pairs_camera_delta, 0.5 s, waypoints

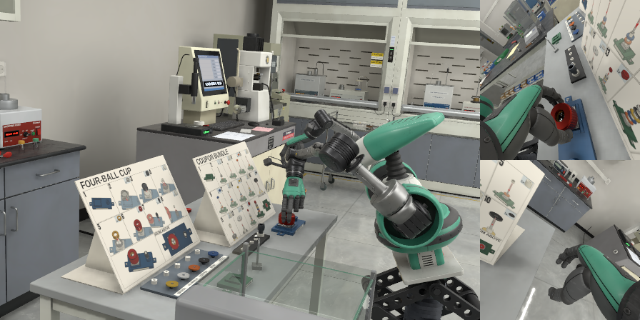R 212 17 2144, -8 98 20, -88 -16 45, 50, tips 15 14 125, 24 80 126, 6 80 126, -10 40 66, -21 39 60. L 163 196 1862, -7 98 21, 12 -20 97, 54, tips 15 -10 124, 24 -79 125, 6 -79 125, -10 -40 66, -21 -39 59. Base. Camera 612, 7 -98 -20

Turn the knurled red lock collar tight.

R: position x=+0 y=+0 z=+0 grip=+1 thumb thumb_x=+0 thumb_y=+0 thumb_z=+0 index index_x=+0 index_y=-1 index_z=+0 middle middle_x=+0 middle_y=+0 middle_z=+0 ring ring_x=+0 ring_y=+0 ring_z=+0 little little_x=+0 little_y=+0 little_z=+0 | L: position x=+1 y=+3 z=+1 rotation rx=+0.0 ry=+0.0 rz=+0.0 grip=-19 thumb thumb_x=+2 thumb_y=-37 thumb_z=-8 index index_x=-2 index_y=+17 index_z=-3 middle middle_x=+0 middle_y=+17 middle_z=-4 ring ring_x=+0 ring_y=+0 ring_z=-4 little little_x=+1 little_y=+0 little_z=-3 | base forward=+0 left=+0 turn_left=+0.0
